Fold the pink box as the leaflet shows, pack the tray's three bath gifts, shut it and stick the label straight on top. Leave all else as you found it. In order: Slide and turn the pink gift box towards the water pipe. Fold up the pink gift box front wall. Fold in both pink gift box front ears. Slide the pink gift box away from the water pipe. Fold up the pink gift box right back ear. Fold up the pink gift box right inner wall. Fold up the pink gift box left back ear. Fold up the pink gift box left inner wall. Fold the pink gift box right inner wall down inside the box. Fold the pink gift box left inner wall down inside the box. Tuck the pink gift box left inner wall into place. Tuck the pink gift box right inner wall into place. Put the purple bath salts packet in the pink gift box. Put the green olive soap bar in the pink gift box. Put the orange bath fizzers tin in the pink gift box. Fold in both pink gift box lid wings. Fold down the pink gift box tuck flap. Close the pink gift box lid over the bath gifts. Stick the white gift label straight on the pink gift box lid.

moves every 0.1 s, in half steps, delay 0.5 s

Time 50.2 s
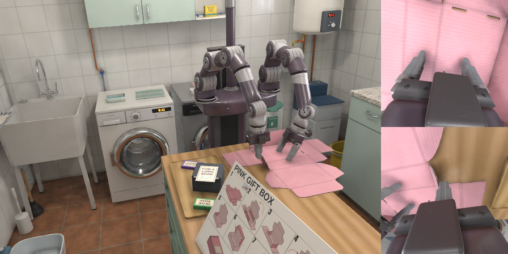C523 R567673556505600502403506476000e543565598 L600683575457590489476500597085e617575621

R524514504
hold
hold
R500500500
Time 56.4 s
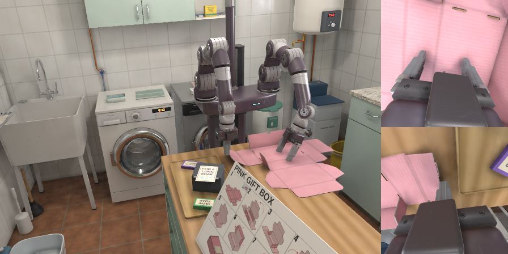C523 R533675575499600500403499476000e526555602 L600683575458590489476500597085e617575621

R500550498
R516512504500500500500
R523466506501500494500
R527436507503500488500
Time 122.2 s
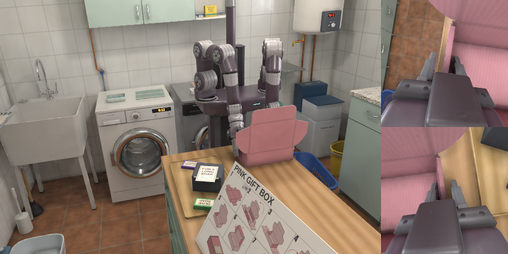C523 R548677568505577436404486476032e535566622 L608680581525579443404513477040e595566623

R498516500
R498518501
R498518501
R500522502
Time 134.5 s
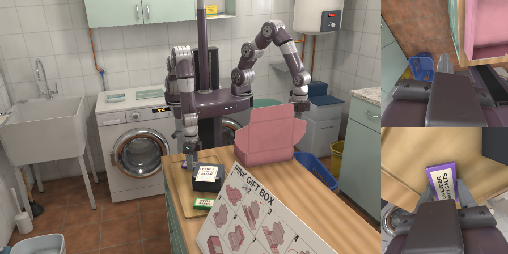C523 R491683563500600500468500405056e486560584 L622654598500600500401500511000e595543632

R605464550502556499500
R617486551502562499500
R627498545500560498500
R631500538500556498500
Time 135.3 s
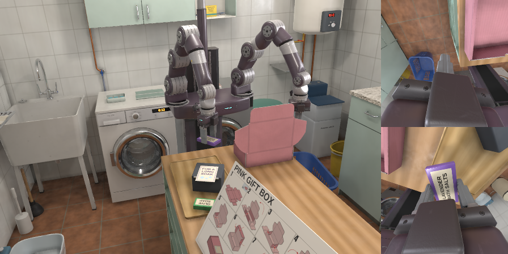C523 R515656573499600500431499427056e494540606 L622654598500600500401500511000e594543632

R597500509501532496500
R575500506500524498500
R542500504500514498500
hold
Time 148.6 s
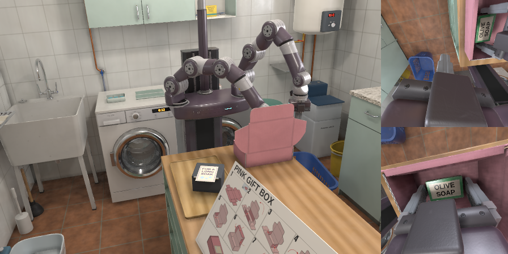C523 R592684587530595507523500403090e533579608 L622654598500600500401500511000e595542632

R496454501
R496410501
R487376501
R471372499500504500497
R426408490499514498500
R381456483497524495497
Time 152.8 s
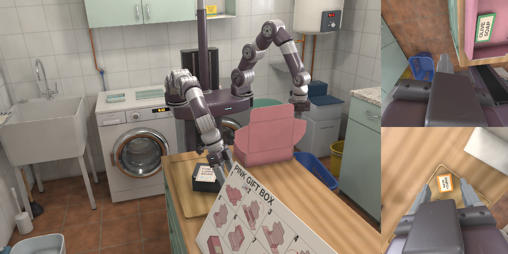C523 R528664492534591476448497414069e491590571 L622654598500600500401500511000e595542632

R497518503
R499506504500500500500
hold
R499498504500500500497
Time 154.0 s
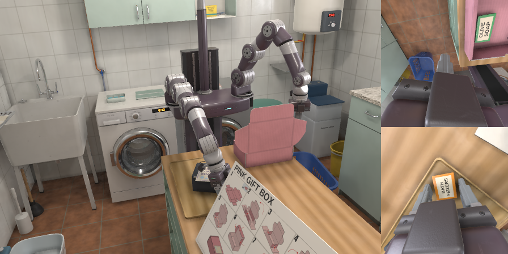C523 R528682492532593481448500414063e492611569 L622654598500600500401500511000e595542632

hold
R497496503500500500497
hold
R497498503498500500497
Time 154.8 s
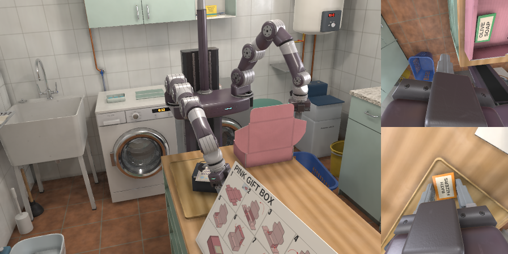C523 R528682493532593481449500414051e492612569 L622654598500600500401500511000e595542632

hold
hold
R498468501
R500434502498500500500
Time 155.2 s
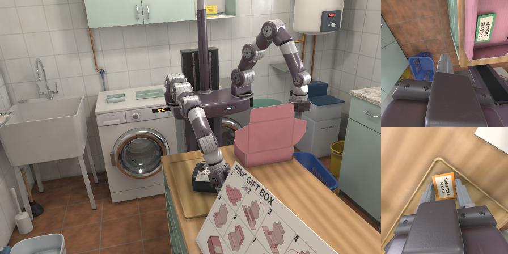C523 R528682492532593481448500414049e492611569 L622654598500600500401500511000e595542632

R499398504493500496500
R498382518487498495500e493340519 Le500502500
R493402554487496495500
R489438596490492498500
R486474624498490500500
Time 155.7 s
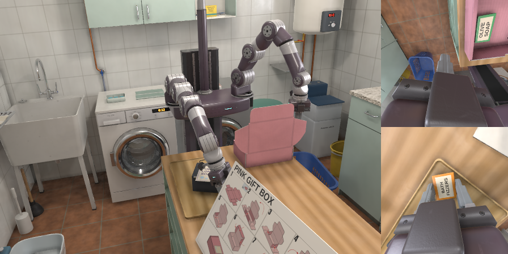C523 R528678492532593480448500414049e492610568 L622654598500600500401500511000e595542632

R488492635502488500500
R487502639504486501500
R487502639503486503500
R487502639504488501500
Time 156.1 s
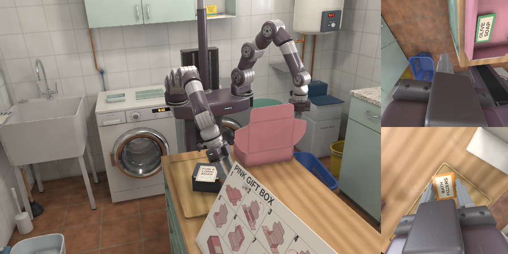C523 R528658499536590473450494414049e491579573 L622654598500600500401500511000e594542632

R489502639504488501500
R495502639506484501500e499458555 Le500500500
R505502639506482501500e505466555
R530504629506478501500e518476552
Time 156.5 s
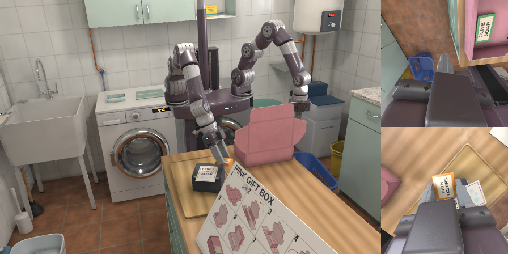C523 R525656526537589475457493410049e489557586 L622654598500600500401500511000e595542632

R562506618505472503500e532488547 Le502500499
R593504593505466503500e554496523 Le502496499
R616502565506464501500
R630504542506462501500
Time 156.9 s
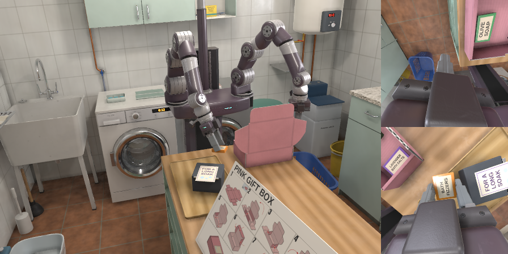C523 R523656554538590480466494406049e488546600 L622654598500600500401500511000e595543632

R635502529506462501500
R629500521506466501500
R617498518504468501500
R597498515504474501500
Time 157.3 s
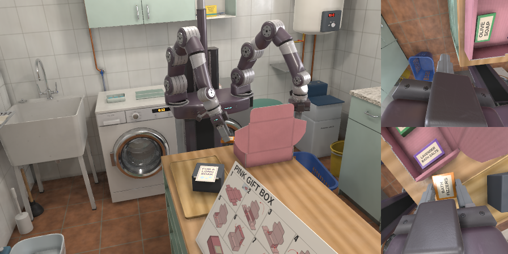C523 R537656576539592490485495401049e494542610 L622654598500600500401500511000e594543632

R577498513502480499500
R546500507502488499500
R517500504
hold
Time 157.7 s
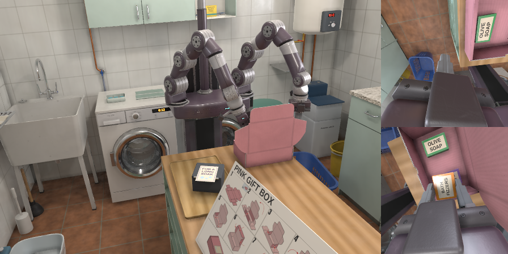C523 R564657581537593503510499401049e510546609 L623654598500600500401500511000e594543632

hold
R500526500
R500556500
R500572500
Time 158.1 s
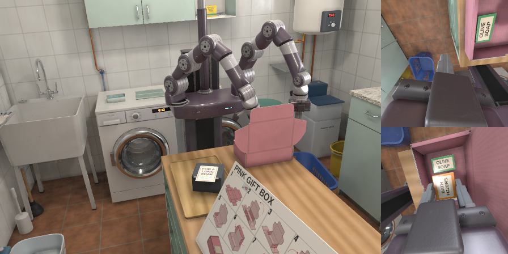C523 R577657583536593509523500403049e518552608 L623654598500600500401500511000e594543632

R498574501
R498572501
R498566501
R498552501
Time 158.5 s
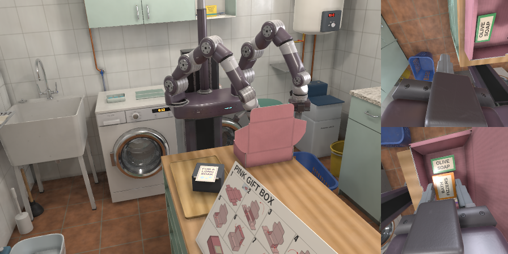C523 R577661583536593509523500403049e520554607 L622654598500600500401500511000e594543632

R498536501498500500512
R498518501
hold
hold
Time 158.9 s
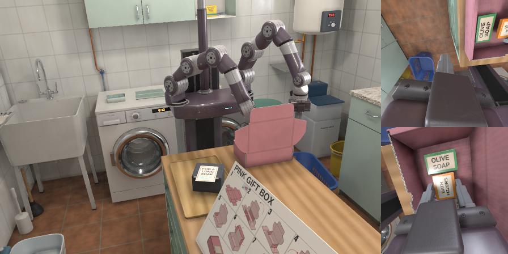C523 R577677583536593509523501403049e525564603 L623654598500600500401500511000e594543632

hold
hold
hold
hold
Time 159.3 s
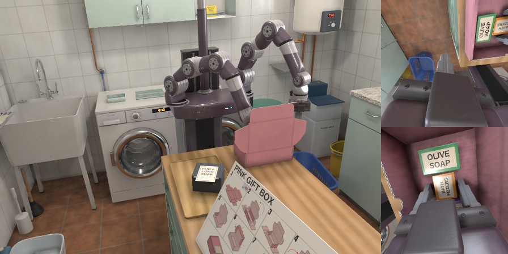C523 R577683583536593509523500403061e527570601 L623654598500600500401500511000e594543632

R498496501
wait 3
R498496501 L498494501
R498486501e501490496 L498486501e500488498
R498472501e501476496 L498472501e502476499
R498460501e500464498 L498460501e502462499
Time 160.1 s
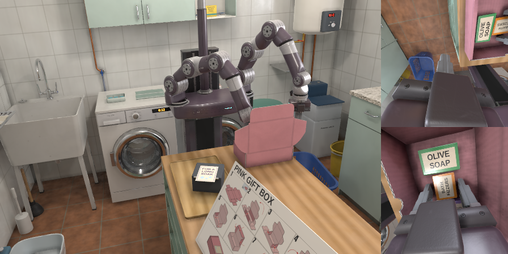C523 R577683583536593508523500403061e527570602 L622654598500600500401500511000e594543632

R498452501e498456500 L498450501e500456502
R498444501e498450500 L498442501e497452503
R498446501e498450500 L498446501e498452501
R498452501e500456498 L498452501e500456498
R498456501e500458498 L498456501e503458497
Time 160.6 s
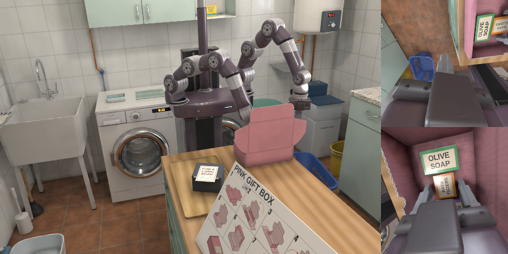C523 R577680583536593508523500403061e527567601 L623651598500600500401500511000e594540632

R498454501e500456498 L498454501e500456498
R498452501e500456498 L498454501e500456498
R498452501e500456498 L498452501e500456500
R498452501e500456498 L498452501e500456500
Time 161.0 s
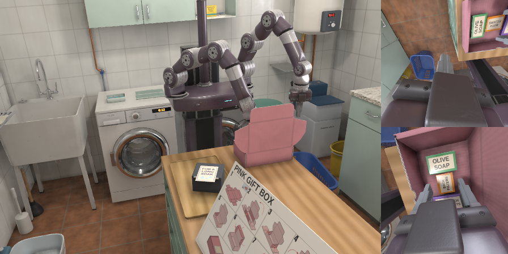C523 R577670583536593508523500403061e527557602 L623641598500600500401500511000e594530633

R498456501e500458498 L498454501e502456499
R498456501e500460498 L498454501e503456497
R498456501e500458498 L498456501e503456497
R498462501e503462497 L498462501e505460495
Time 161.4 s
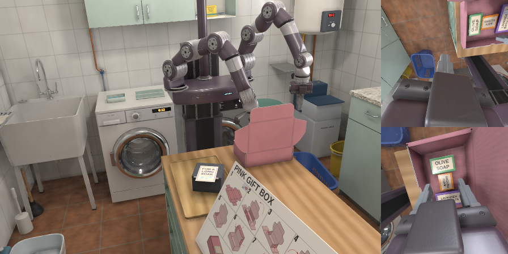C523 R577660583536593509523500403061e527547602 L623631598500600500401500511000e594520633

R495474503e503476497 L497474503e506472493
hold
hold
L496496501
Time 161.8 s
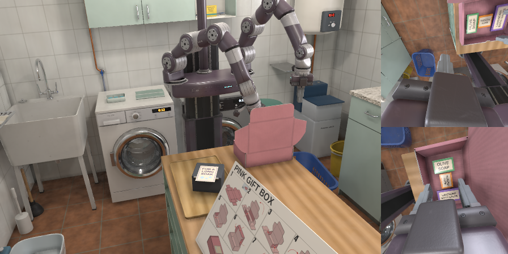C523 R577651583536593508523500403061e527538602 L623622598500600500401500511000e594511633

hold
hold
B500501500
B500508500
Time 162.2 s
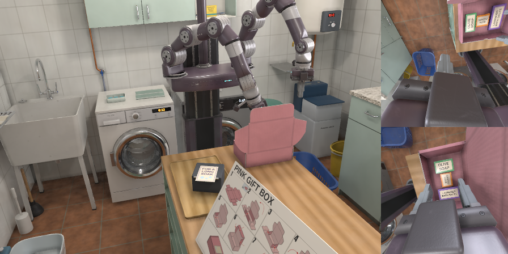C523 R577645583536593509523500403061e527532601 L623617598500600500401500511000e595505632

B499522499
L503500503 B498536499
B497546499
B498548499
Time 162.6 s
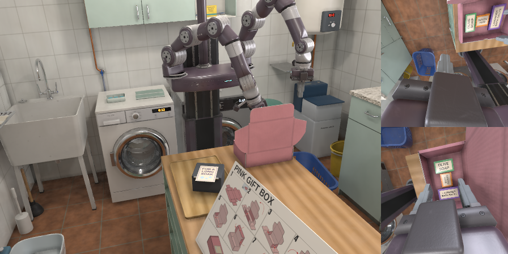C523 R577645583536593508523500403061e527532601 L622617598500600500401500511000e594505632

R505498503500500500500 B498545499
B498535499
B499520500
hold
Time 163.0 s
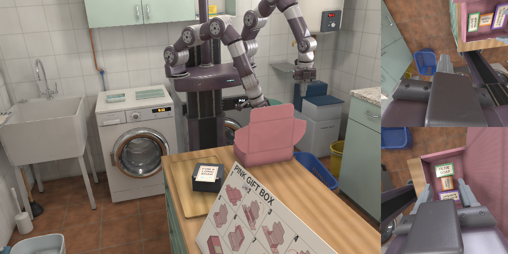C523 R581645584537593509523500403061e535532604 L626616599501600500401501511000e602505634

hold
hold
hold
hold
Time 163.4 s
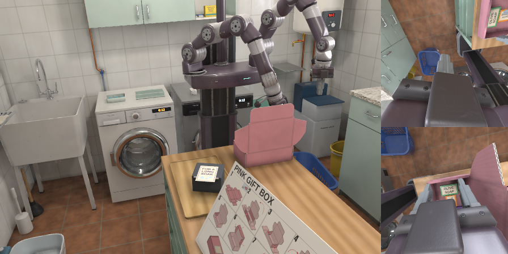C523 R604646591536593508523500403061e552532609 L649617606499600500401499511000e620505639

hold
hold
hold
hold
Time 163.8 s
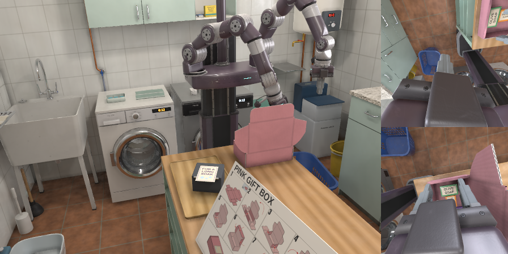C523 R602645590537593509522500403061e553532609 L647616605501600500401501511000e620505640

hold
R454492495498502510492 L475498486500528500513
R407486486495504519483 L450498469500556500528
R373482480494506523500 L432498459500572500500
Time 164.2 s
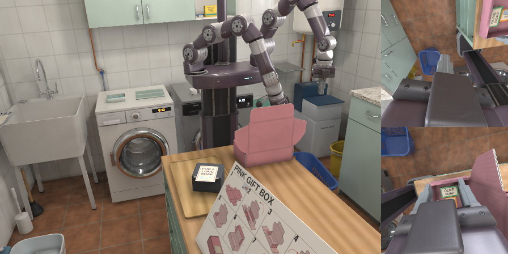C523 R604645591536593508523500403061e554532609 L650617606500600500401500511000e621505640

R357482478495506528496 L426496458500578500512
R353482479495506530500 L426496456500580502500
R357480478495506530500 L428498456500582502500
R360476475495504528500 L429502452498580501500
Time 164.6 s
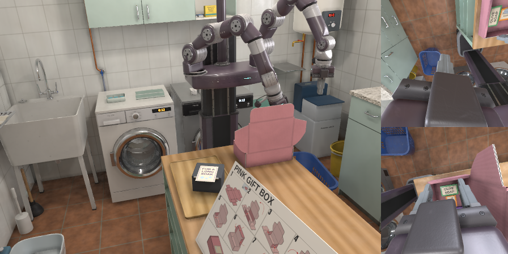C523 R601645590534594508522500402053e552531609 L647617604500600500402500518012e620505639

R364470467496502526500 L431506446497576503500
R378458450496496518500 L444518433498558508500
R400446429498492510500 L461532423497538512500
R442450408502490500500 L477552423497518512500
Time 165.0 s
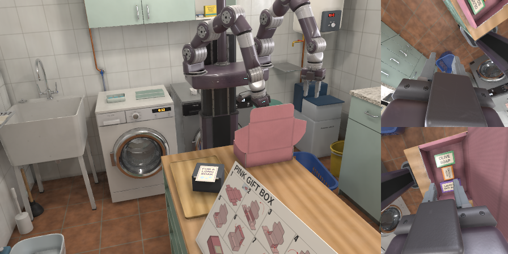C523 R573641585517598503518500402040e542522606 L633616595501600501426500567040e613505634

R484466397504492493500 L489566434497506512500
R513512413504496491500 L496574458
R523556440502498492500 L500572484
R517572473 L500562500
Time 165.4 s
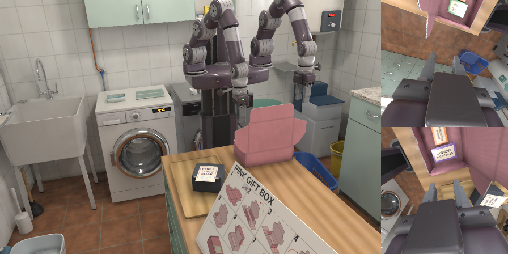C523 R547635577503600500517500402040e529514604 L620618584499600501469499595040e607508627

R505564495 L499546504
R499538504 L499524504
hold
L500498502
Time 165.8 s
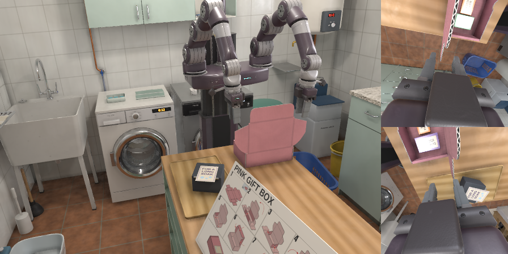C523 R541629558506600503523502403040e522517597 L616631570492600501478497597040e609522615

hold
hold
hold
hold
